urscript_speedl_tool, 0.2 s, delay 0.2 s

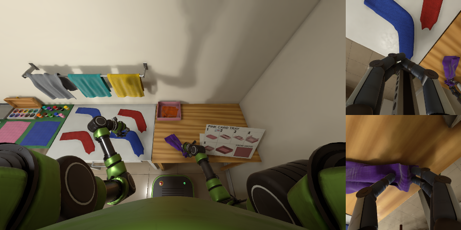R 115 989 260, 0 100 0, 71 0 -70, 34, tips 0 -26 146, 12 25 146, -12 25 147. L -349 777 333, -2 100 5, 91 0 42, 0, tips 0 4 144, 12 -4 146, -12 -4 146. Base. Head 0 57. Camera 1020, 0 84 54, 100 0 0

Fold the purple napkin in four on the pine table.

speedl(in_tool([0.001, -0.007, -0.087, 0.00, 0.00, 0.00]), a=5) # right
rq_move(157) # right
set_thumb([0.000, -0.013, 0.001]) # right
set_index([0.000, 0.010, 0.001]) # right
set_middle([0.000, 0.011, 0.000]) # right
speedl(in_tool([0.000, 0.000, 0.000, 0.00, 0.00, 0.00]), a=5) # left
rq_move(255) # left
set_thumb([0.000, 0.000, 0.000]) # left
set_index([0.000, 0.000, 0.000]) # left
set_middle([0.000, 0.000, 0.000]) # left
set_base([0.000, 0.000, 0.00])
set_head([0.00, 0.00])
